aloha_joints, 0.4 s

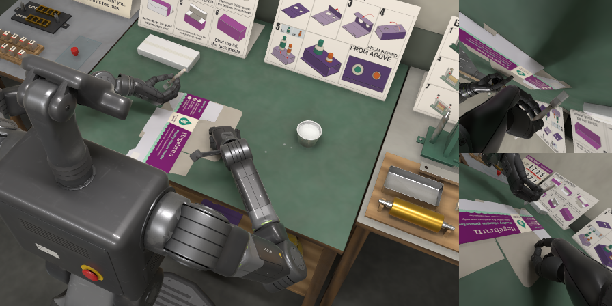R joints 24 26 -44 104 27 -53 16, 466 -45 795, 13 17 -98, 81 54 20, 0, tips 32 78 95, 29 109 122, 5 40 64, -10 38 59, -22 37 54. L joints 44 50 -63 92 102 -17 -168, 581 165 891, 94 -34 0, 26 72 64, 8, tips 15 -34 125, 21 -58 125, 4 -57 125, -12 -53 121, -28 -54 109. Torso joints 311. Base. Camera -319 -427 1976, 54 24 -81, 42 -91 1
[0.772, 0.876, -1.097, 1.614, 1.775, -0.299, -2.935, 0.09, 0.015, -0.034, 0.125, 0.021, -0.058, 0.125, 0.004, -0.057, 0.125, -0.012, -0.053, 0.121, -0.028, -0.054, 0.109, 0.425, 0.459, -0.764, 1.814, 0.467, -0.923, 0.271, 0.00, 0.032, 0.078, 0.095, 0.029, 0.109, 0.122, 0.005, 0.040, 0.064, -0.010, 0.038, 0.059, -0.022, 0.037, 0.054, 0.311, 0.000, 0.000, 0.000]

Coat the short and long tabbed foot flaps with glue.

[0.784, 0.925, -1.081, 1.661, 1.796, -0.334, -2.907, 0.00, 0.017, -0.047, 0.121, 0.020, -0.051, 0.122, 0.004, -0.052, 0.123, -0.012, -0.053, 0.121, -0.028, -0.055, 0.109, 0.427, 0.457, -0.768, 1.810, 0.468, -0.933, 0.271, 0.00, 0.033, 0.078, 0.095, 0.028, 0.103, 0.124, 0.005, 0.040, 0.064, -0.010, 0.038, 0.059, -0.022, 0.037, 0.054, 0.311, 0.000, 0.000, 0.000]
